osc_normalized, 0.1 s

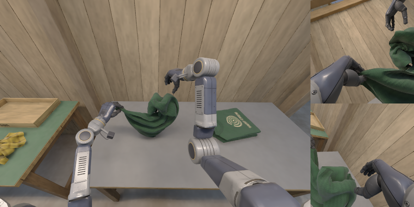R 637 -81 464, 23 13 -96, 84 47 26, 49, tips 16 15 125, 20 79 126, 4 79 126, -13 82 123, -30 83 111. L 597 200 342, 73 -35 -58, -58 12 -80, 0, tips 15 -41 125, 21 -53 126, 3 -48 126, -12 -47 122, -28 -48 109. Base. Head 0 42. Camera 118 0 815, 74 0 -67, 0 -100 0

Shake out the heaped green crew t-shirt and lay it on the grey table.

[0.000, 0.000, 0.000, 0.000, 0.000, 0.000, -0.52, 0.000, 0.015, 0.002, 0.000, 0.000, 0.000, 0.000, 0.000, 0.000, -0.001, 0.008, -0.002, 0.004, 0.011, -0.001, 0.051, 0.034, 0.111, 0.065, 0.006, -0.043, 1.00, 0.000, 0.000, 0.000, 0.000, 0.000, 0.000, 0.000, 0.000, 0.000, 0.000, 0.000, 0.000, 0.000, 0.000, 0.000, 0.000, 0.000, 0.000, 0.000, 0.000]
